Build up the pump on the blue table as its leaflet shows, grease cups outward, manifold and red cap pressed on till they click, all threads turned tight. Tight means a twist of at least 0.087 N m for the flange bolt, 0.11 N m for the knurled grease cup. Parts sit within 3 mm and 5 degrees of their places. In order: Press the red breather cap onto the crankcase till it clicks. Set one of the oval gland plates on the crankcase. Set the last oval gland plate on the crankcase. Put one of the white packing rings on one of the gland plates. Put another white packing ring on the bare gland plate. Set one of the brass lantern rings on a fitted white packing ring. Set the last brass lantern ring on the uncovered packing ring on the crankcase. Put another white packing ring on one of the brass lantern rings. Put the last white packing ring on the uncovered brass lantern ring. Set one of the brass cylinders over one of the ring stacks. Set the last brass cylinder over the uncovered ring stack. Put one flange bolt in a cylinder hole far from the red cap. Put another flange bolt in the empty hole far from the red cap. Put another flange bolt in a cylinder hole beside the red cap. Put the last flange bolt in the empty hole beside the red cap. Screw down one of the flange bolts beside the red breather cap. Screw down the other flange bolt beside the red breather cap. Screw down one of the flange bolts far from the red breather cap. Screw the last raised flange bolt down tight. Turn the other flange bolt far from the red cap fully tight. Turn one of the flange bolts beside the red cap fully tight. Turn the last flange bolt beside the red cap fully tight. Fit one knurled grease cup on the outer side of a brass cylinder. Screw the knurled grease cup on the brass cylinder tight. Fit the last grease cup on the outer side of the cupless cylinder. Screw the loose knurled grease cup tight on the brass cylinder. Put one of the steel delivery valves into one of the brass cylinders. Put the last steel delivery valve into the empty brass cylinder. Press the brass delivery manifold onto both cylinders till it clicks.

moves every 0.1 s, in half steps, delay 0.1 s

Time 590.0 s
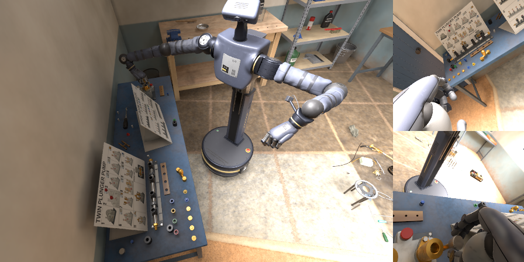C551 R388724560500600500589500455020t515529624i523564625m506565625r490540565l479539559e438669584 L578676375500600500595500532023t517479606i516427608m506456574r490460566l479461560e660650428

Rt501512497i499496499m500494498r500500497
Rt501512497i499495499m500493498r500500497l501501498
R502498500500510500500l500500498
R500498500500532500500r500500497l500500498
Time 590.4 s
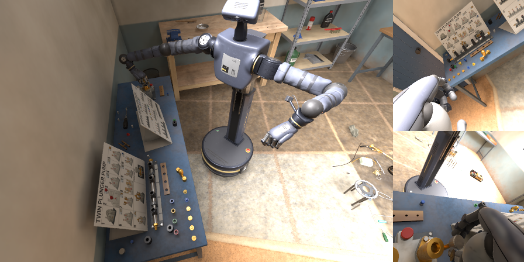C551 R388724560501600500589500455019t515530624i523563625m506564625r490540561l479540556e438669585 L578676375500600500595500532023t517479606i516427608m506456574r490460566l479461560e660650428

R500500500500558502500r500500497l500500498
R500500502500580502500
R500500502498590500500t501514496i499495498m500493497r500501498l500501498e544446595
R500498502498592500500t501516495i499494498m500491497
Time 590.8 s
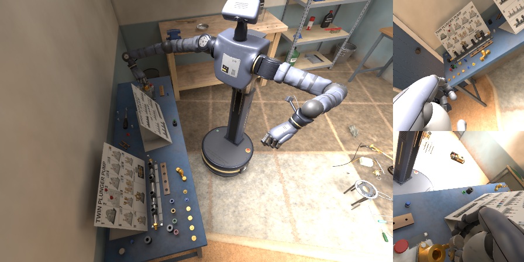C551 R388724560500600501560501420018t515530624i523563625m506564625r490540558l479540553e445664600 L578676375500600500595500532023t517479606i516427608m506456574r490460566l479461560e660650428

R500498500498586500500t502519494i499492497m500490496
R500498500500570500500t502518494m499489496r499501499l500501499
R500500500500550500500e511422514
R498500500498526500500r500501499l500501499
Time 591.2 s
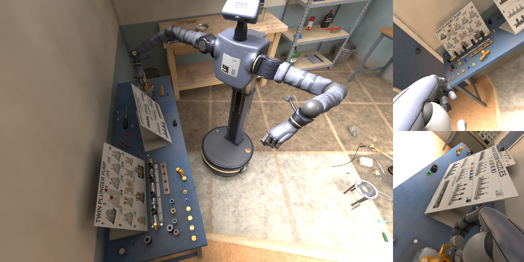C551 R388724560501600501508501400018t514531624i523563624m506565625r490541557l478541552e450643609 L578676375500600500595500532023t517479606i516427608m506456574r490460566l479461560e660650428

Rt502516495i499493498m500490496r500501499
Rt502512496i499496499m500493497
Rr500502499
Rt500507498i499497499m500495498r500501500
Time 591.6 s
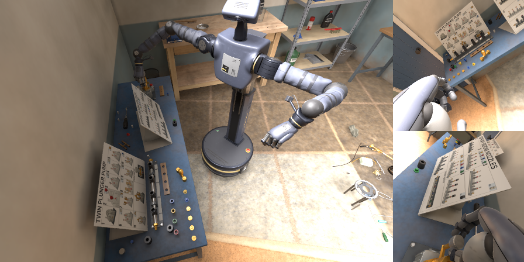C551 R388724560500600499501499400018t515530624i523563625m506564625r490542556l478542551e450642609 L578676375500600500595500532023t517479606i516427608m506456574r490460566l479461560e660650428

Rt500501500i500499500m500499500r500499500
Rt499499500i500501500m500501500
Rt499498500i500502500m500503500r500499500
R500500502t500497500i500503500m500504500
Rt500497500i500503500
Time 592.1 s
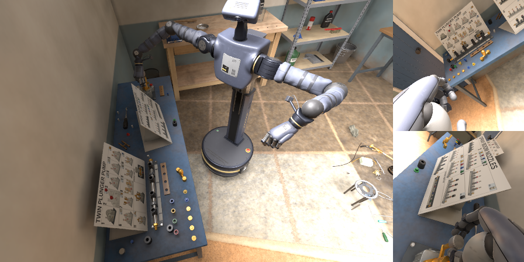C551 R388724560500600499501499400023t515528624i524565625m506567625r490542556l478542551e450642609 L578676375500600500595500532023t517479606i516427608m506456574r490460566l479461560e660650428

hold
Rr500500502l500499501
Rt500499500i500501500r500499504
Rt500498500i500502500l501498505
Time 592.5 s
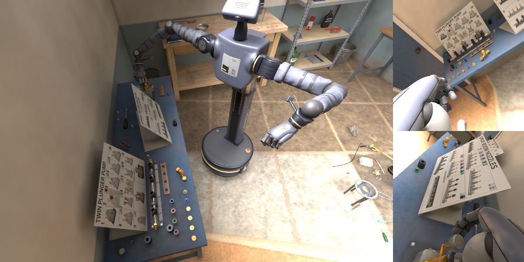C551 R388724560500600499501499400028t515525624i524568625m506569625r490541558l478541552e450642609 L578676375500600500595500532023t517479606i516427608m506456574r490460566l479461560e660650428

Rr500499506l501499504
Rm500501500
Rr500500504l500500502
Rr500500502
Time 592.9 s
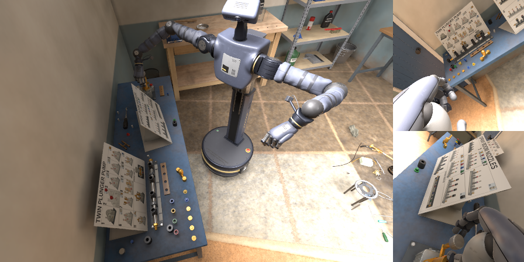C551 R388724560500600499501499400031t515524624i524569625m506570625r490540564l479540556e450642609 L578676375500600500595500532023t517479606i516427608m506456574r490460566l479461560e660650428

Rr500500502l500500502
hold
Rl500500502
R500500500500492500500
R500498500500474500500
R498500500500454500500
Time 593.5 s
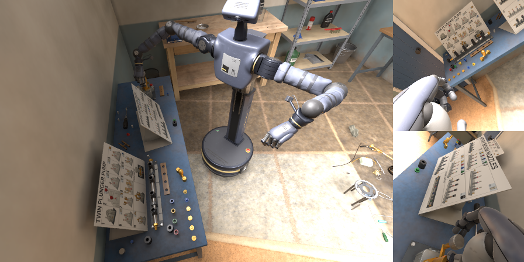C551 R388724560500600499505499400031t515524624i524569625m506570625r490540566l478539559e450645609 L578676375500600500595500532023t517479606i516427608m506456574r490460566l479461560e660650428

R498500500500436500500
R498502500502426500500
R500502500502422500500
R502500498502422500500
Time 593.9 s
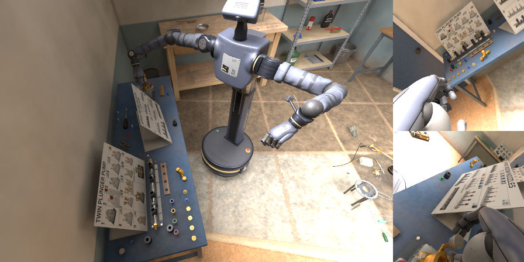C551 R387724561500600499550499414031t515524624i524570625m506570625r490540566l478539559e444664599 L578676375500600500595500532023t517479606i516427608m506456574r490460566l479461560e660650428

R502498498502424500500
R500498498502436500500
R500498498502454500500
R500500500500472500500
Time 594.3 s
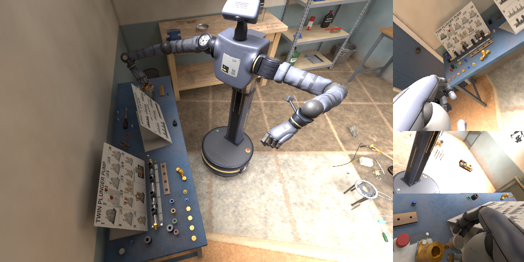C551 R388724560500600499586500448031t515524624i524570625m506570625r490540566l478539559e439668585 L578676375500600500595500532023t517479606i516427608m506456574r490460566l479461560e660650428

hold
hold
hold
hold
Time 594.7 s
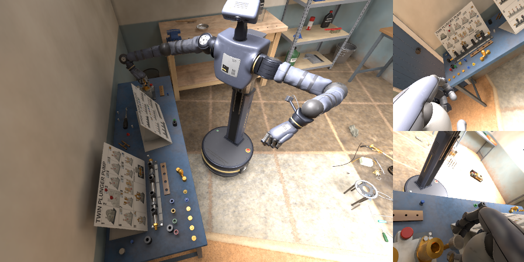C551 R388724560500600499590500455031t515524624i524570625m506570625r490540566l478539559e438668584 L578676375500600500595500532023t517479606i516427608m506456574r490460566l479461560e660650428

Rt500506500i500495500m500493500
Rt500511500i500490500m500488500
Ri500490501
Rt501503499i500500499m500499499
Rt501511496i499499498m500496496r500500498l501500498
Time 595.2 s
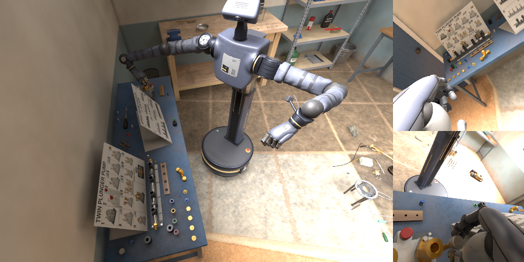C551 R388724560500600499589500455020t515528625i524563626m506564627r490540566l478539559e438668584 L578676375500600500595500532023t517479606i516427608m506456574r490460566l479461560e660650428

Rt502517494i499496497m499493495r500500497
Rt501512496i499497499m500494497l501501497
Rt501512497i499495499m500492497r500500497
R502498500500508500500r500500497l500500498
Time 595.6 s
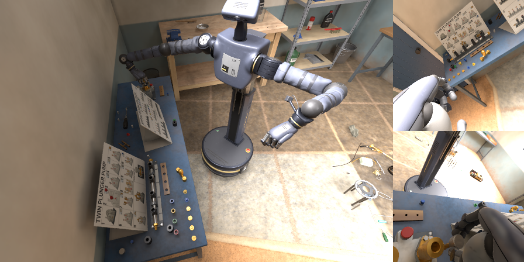C551 R387724560500600499589500455019t515530624i523564624m506565625r490540563l479540556e438668584 L578676375500600500595500532023t517479606i516427608m506456574r490460566l479461560e660650428

R502498500500530500500r500500497l500500498
R500498502500556500500t501513496r500500497l500500498
R500500502500578500500
R500498502500590500500t501515496i499495499m499491497r500501497l500501498e544452595
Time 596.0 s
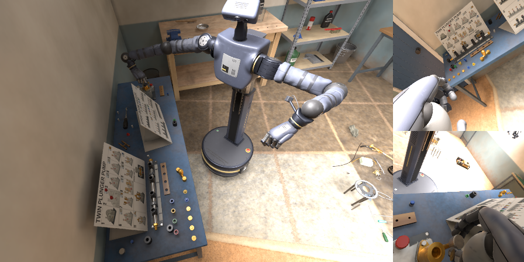C551 R388724560500600500567500426018t515530624i523563625m507564625r491540559l479540554e443667594 L578676375500600500595500532023t517479606i516427608m506456574r490460566l479461560e660650428

R500498502500592500500t502517495i499493498m499490496l500501498e541406592
R500498502498588500500t502518494i499492498m499489496
R500498500498572500500r499501499l500501498
R500498500500552500500
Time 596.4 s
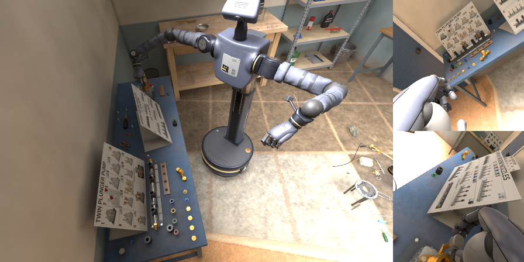C551 R388724560501600500513500401018t514531624i524563625m506565625r490541557l478541552e449647608 L578676375500600500595500532023t517479606i516427608m506456574r490460566l479461560e660650428

R500500500500528500500r499501499
Rt502515495i499494498m500490496r500502499
Rt502512497i499496499m500492497
hold
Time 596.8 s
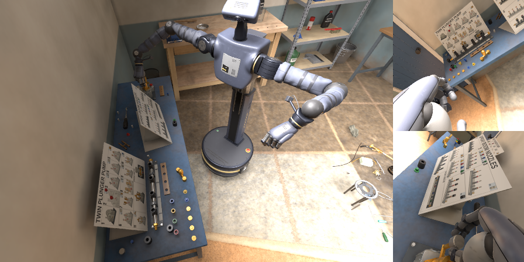C551 R388724560501600500501500400018t514531624i524563625m506564625r490543556l478542550e450642609 L578676375500600500595500532023t517479606i516427608m506456574r490460566l479461560e660650428

Rt501508498i499497499m500495498
Rt500502500i500499500m500499500r500499500
Rt500499500i500501500m500501500
Rt500498500i500502500m500502500
Rt500497500i500503500m500503500
Rt500497500i500503500m500503500
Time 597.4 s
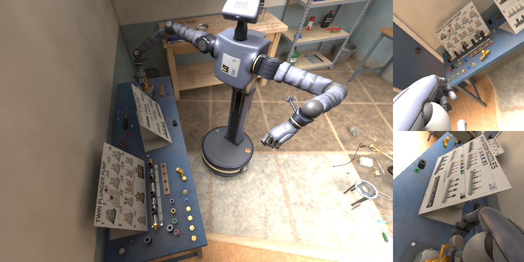C551 R388724560501600500501500400023t514528624i523566625m506567626r490542556l478542550e450642609 L578676375500600500595500532023t517479606i516427608m506456574r490460566l479461560e660650428

Ri500503500
Rt500498500r500500503l500500502
R500498500t501498500i500502500r500499504l500499503
Rm500501500r500498507l501498506
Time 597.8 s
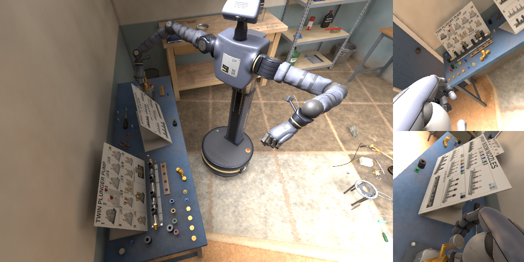C551 R388724560501600500501500400028t514525624i524569625m506569626r490542558l478542552e450642609 L578676375500600500595500532023t517479606i516427608m506456574r490460566l479461560e660650428

Rl500499503
R500500500t500499500r500500504l501497504
Rr500500502l501498503
Rr500500502
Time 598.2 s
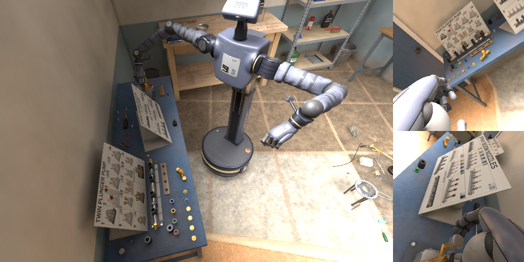C551 R388724560501600500501500400030t515524624i524569625m506570626r490540564l479538557e450641609 L578676375500600500595500532023t517479606i516427608m506456574r490460566l479461560e660650428

Rr500500502
Rl500501501
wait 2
Rl500500501
R500500500500494500500
R500500500500476500500
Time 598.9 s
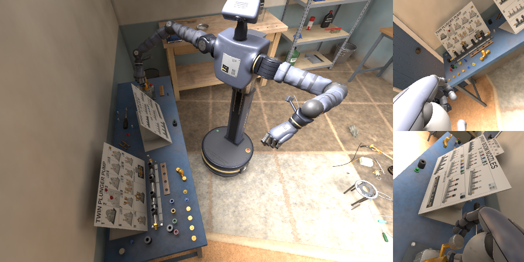C551 R388724560501600500501500400031t515524624i524569625m506570626r490540566l479539559e450642609 L578676375500600500595500532023t517479606i516427608m506456574r490460566l479461560e660650428

R500500500500456500500
R498500500500438500500
R498502500500426500500
R500502500500420500500
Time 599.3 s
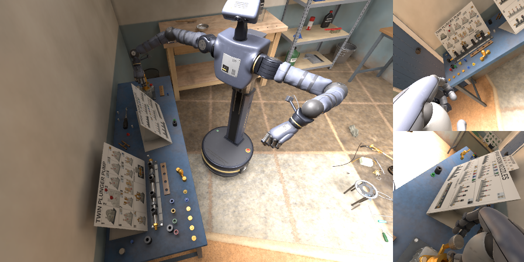C551 R388724560500600499536500407031t515524624i524569625m506570626r490540566l479539560e447660603 L578676375500600500595500532023t517479606i516427608m506456574r490460566l479461560e660650428

R500500498502420500500
R502498498502424500500
R502498498502436500500
R500498500502454500500
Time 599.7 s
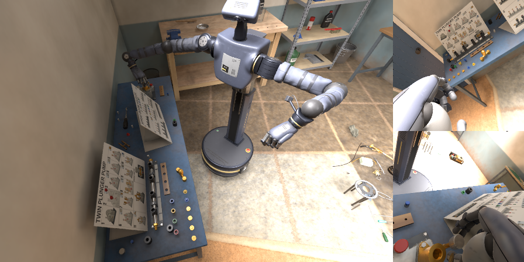C551 R388724560500600499580499440031t515524624i524569625m506570626r490540566l479539560e440668588 L578676375500600500595500532023t517479606i516427608m506456574r490460566l479461560e660650428

R500498500502472500500
R500500500500486500500
hold
hold
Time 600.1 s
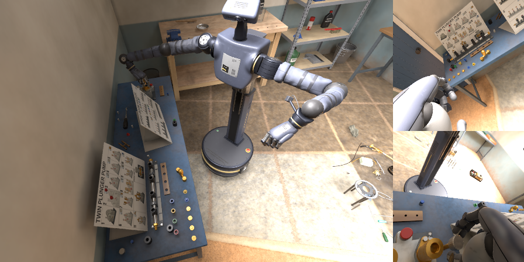C551 R388724560500600499590499456031t515524624i524569625m506570626r490540566l479539560e438669584 L578676375500600500595500532023t517479606i516427608m506456574r490460566l479461560e660650428

Rt500501500i500499500m500498499
Rt500509500i500491500m500489499
Rt500503500i500499500m500498500
Rt500500501i500499500m501500500
Rt500499500i500495500m500501500
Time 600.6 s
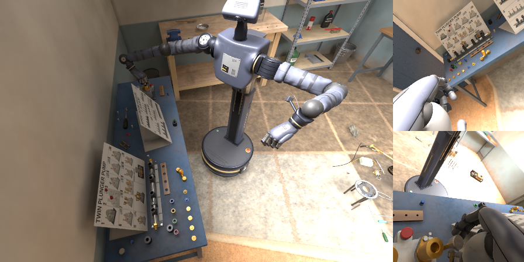C551 R388724560500600500590500456023t515528624i524565625m506565625r490540566l479539560e438669584 L578676375500600500595500532023t517479606i516427608m506456574r490460566l479461560e660650428

Ri500496500
Ri500495500m499500500
Rt501507499i499497499m500498499l500500499
Rt501513497i499495498m500495498r500500497l500500497
Rt501511497l501500497
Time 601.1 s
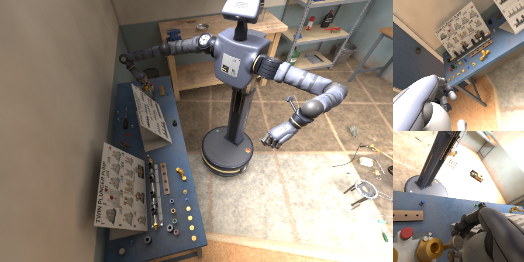C551 R388724560500600500590500456020t515529624i524563626m506565625r490540566l479539559e438669584 L578676375500600500595500532023t517479606i516427608m506456574r490460566l479461560e660650428

Ri499494498r500500497
Rt501511497i499493498m500495499r500500497l501501497
Rt501514496i499492498m500494498
R500498500500518500500r500500497
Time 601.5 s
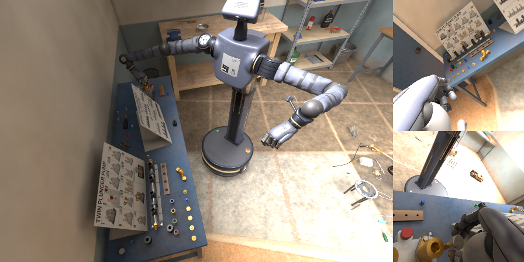C551 R388724560500600500590500456018t515530624i524562625m506564625r490540562l479539555e438669584 L578676375500600500595500532023t517479606i516427608m506456574r490460566l479461560e660650428

R500500500500542500500r500500497l500500498
R500500502500566500500l500500498e528484568
R500500502500584500500m500494498r500501497l500500498
R500500502500594500500t502516495i498491497m500493497l500501498
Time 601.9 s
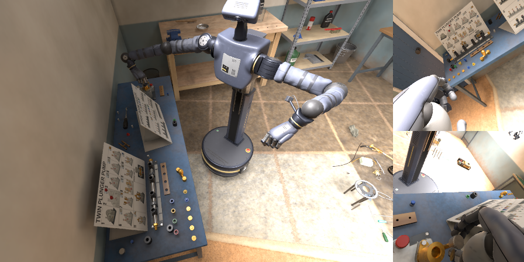C551 R388724560500600500569500427018t514530624i524562625m506564625r491540559l479540553e443666596 L578676375500600500595500532023t517479606i516427608m506456574r490460566l479461560e660650428

R500498500500594500500t503518495i498490497m500491497
R500498500498582500500t503520493i498489496m499490496r499501499
R500500500498562500500l500501499e515392525
R500500500500540500500r499501499
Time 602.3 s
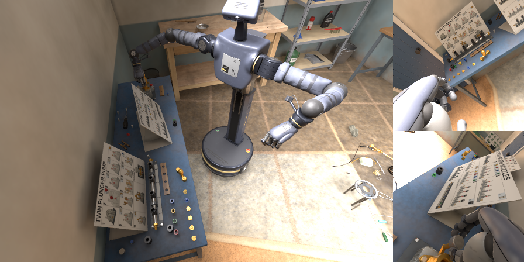C551 R388724560501600500513500401017t514531624i524562625m506564625r490542557l479541551e449645608 L578676375500600500595500532023t517479606i516427608m506456574r490460566l479461560e660650428

Rr500501499
Rt503514496i499493498m500494498
hold
Rt503513496r500501500
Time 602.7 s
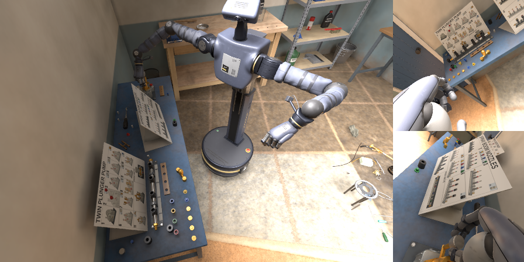C551 R388724560501600500501500400017t515530624i524562625m506564625r490543556l478542551e450642609 L578676375500600500595500532023t517479606i516427608m506456574r490460566l479461560e660650428

Rt501506499i499496499m500497499
Rt499500500i499500500m500500499r500499500
Rt499499500i500501500m500502500r500499500
Rt500498500i500503500m500503500
R498500502t500497499i500504499m500504500
Rt500496500
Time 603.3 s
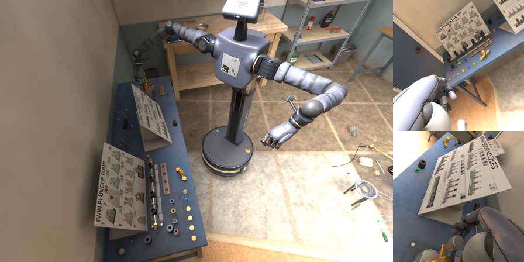C551 R388724560501600500501500400023t514528624i524565625m506567625r490542556l478542551e450642609 L578676375500600500595500532023t517479606i516427608m506456574r490460566l479461560e660650428

R500500500t500497500i500503500m500501500
hold
Ri500502500r500499502l500499503
Rt501499500i500502500m500501500r500499506l501497504
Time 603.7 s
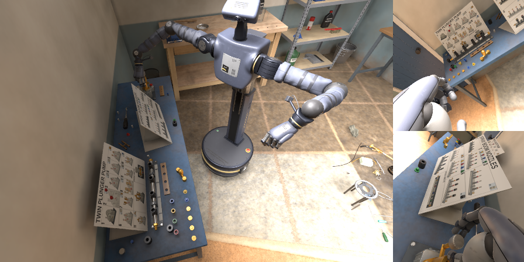C551 R388724560500600500501500400029t514525624i524568625m506568625r490542556l478541551e450642609 L578676375500600500595500532023t517479606i516427608m506456574r490460566l479461560e660650428

R500500500500488500500r500499505l501498506
R500500500500468500500l500499503
R500500500500448500500r500500502l500500502
R498500500500432500500r500500502l500500502
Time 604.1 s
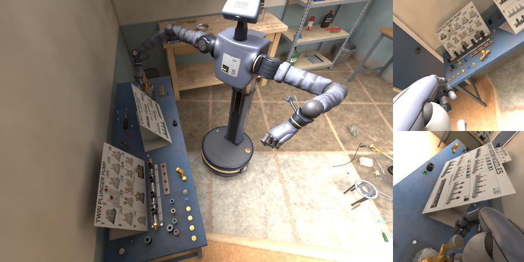C551 R388724560500600500522500403031t515524624i524570625m506570625r490541562l478539556e449651607 L578676375500600500595500532023t517479606i516427608m506456574r490460566l479461560e660650428

R498502500500422500500
R500502498500418500500r500500502
R502500498502422500500r500500502l500500502
R502498498502428500500
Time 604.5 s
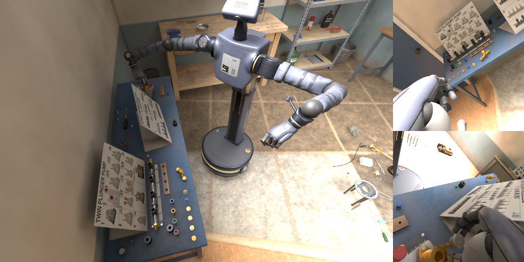C551 R387724560500600499571499430031t515524624i524570625m506570625r490541564l478539558e442668593 L578676375500600500595500532023t517479606i516427608m506456574r490460566l479461560e660650428

R502498498502444500500r500500502
R500498500502462500500r500499501
R500500502502478500500
R500500500
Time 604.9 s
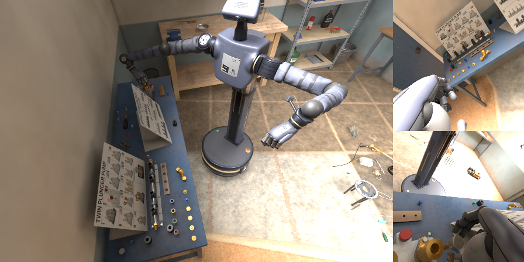C551 R388724560500600499589499455031t515524624i524570625m506570625r490540566l478539559e438669584 L578676375500600500595500532023t517479606i516427608m506456574r490460566l479461560e660650428

hold
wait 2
Rt500508500i499492500m500492500
Rt500511500i499489500m500489500
Rt500506500i500494500m500495500
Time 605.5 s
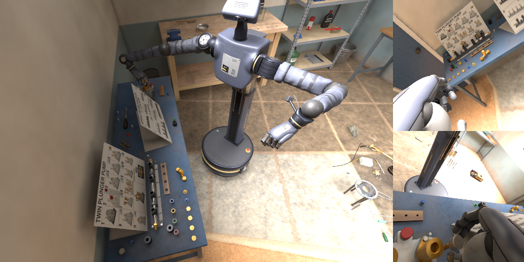C551 R388724560501600500590500455023t515527624i524566625m506566625r490540566l478539559e438669584 L578676375500600500595500532023t517479606i516427608m506456574r490460566l479461560e660650428

Rt501505498i500500499m500500499r500500499l501500499
Rt501514495i499497498m500497497r500500497l501500497
Rt502520493i498493497m500493496
Rm500492497r500500497l501500497
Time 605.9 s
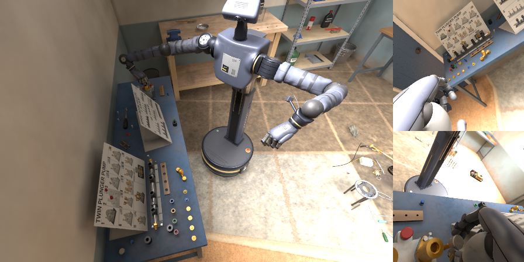C551 R387724560500600500589500455019t515530624i524564625m506565624r490540564l479539558e438669584 L578676375500600500595500532023t517479606i516427608m506456574r490460566l479461560e660650428

Ri499491497m500491497r500500497l501500498
R502498500500514500500t502518494r500500497l501501498
R502498500500538500500r500500497l500500498e514490540
R502498502500564502500t502519494i499492498r500500497l500500498
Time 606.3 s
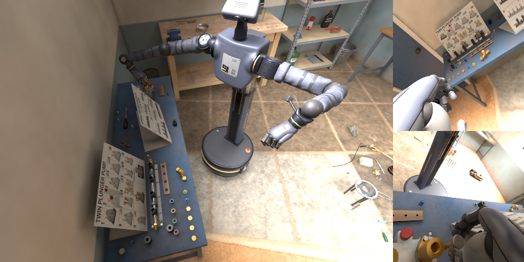C551 R387724560501600500586500449018t515531624i524563624m506564624r491540561l480540555e439668587 L578676375500600500595500532023t517479606i516427608m506456574r490460566l479461560e660650428

R502500502500586500500
R500498502498594500500r499501498l500501498
R500498502498594500500
R502498500500582500500
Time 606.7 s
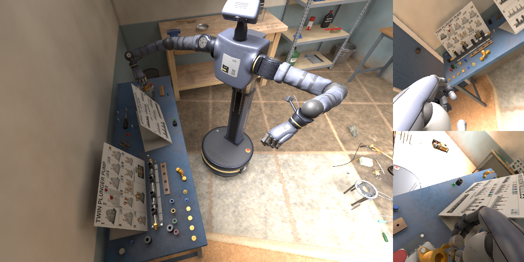C551 R388724560500600500541500409018t515531624i524563625m506564625r490540558l479540552e448657605 L578676375500600500595500532023t517479606i516427608m506456574r490460566l479461560e660650428

R500498500500564500500t503518494m499490496r500501499l500501499e516394527
R500500500498542500500
R500498502498520500500
Rt505518494r500502499l500501499
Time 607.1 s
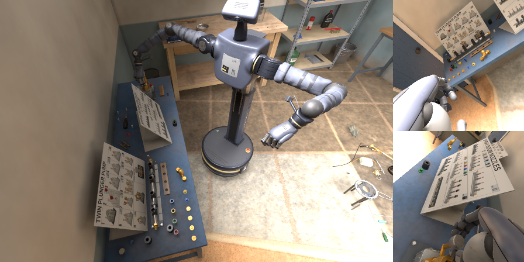C551 R388724560500600500502500400017t513531624i524563625m506565625r490541557l478541551e450642609 L578676375500600500595500532023t517479606i516427608m506456574r490460566l479461560e660650428

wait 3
Rt505514496i498494498m500492497
Rt502505499i499498499m500497499
Rt500499500i500501500m500501500
Rt500498500i500502500m500502500
R500500500t500497500i500503500m500503500
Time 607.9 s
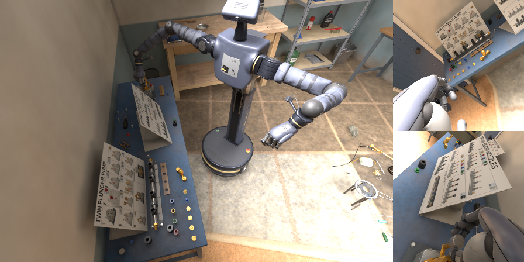C551 R388724560501600500501500400020t513530624i524564625m505566625r490543556l478542551e450642609 L578676375500600500595500532023t517479606i516427608m506456574r490460566l479461560e660650428

Rt500497500i500503500m500503500
hold
Rt501497500i500502500m500501500r500499504l500498503
Ri500502500l500499503
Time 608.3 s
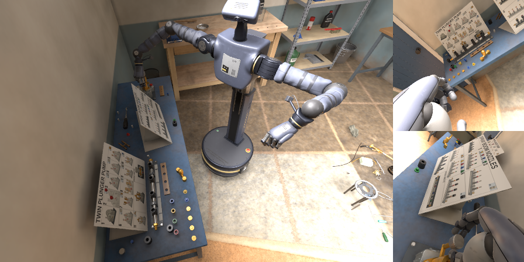C551 R388724560500600500501500400027t513527624i524567625m505569625r490543556l478542551e450642609 L578676375500600500595500532023t517479606i516427608m506456574r490460566l479461560e660650428

Rt502498500m501500500r500497504l501498506
R500500498500496500500r500499505l501499503
R500500498500480502500r500499505
R500500500500460502500i499501500r500500504l500500502
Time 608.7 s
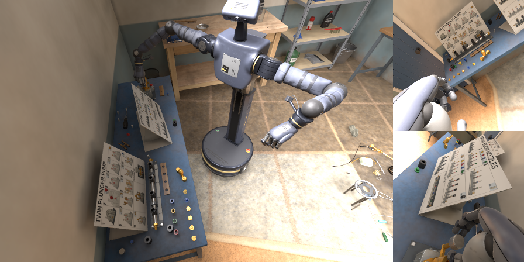C551 R388724560500600500504500400030t515525624i524569625m506569625r490540562l479540556e450644609 L578676375500600500595500532023t517479606i516427608m506456574r490460566l479461560e660650428

R498500500500440500500
R498500500500426498500r500500502e477608450
R498502500502420500500l500500502
R500500498502420500500
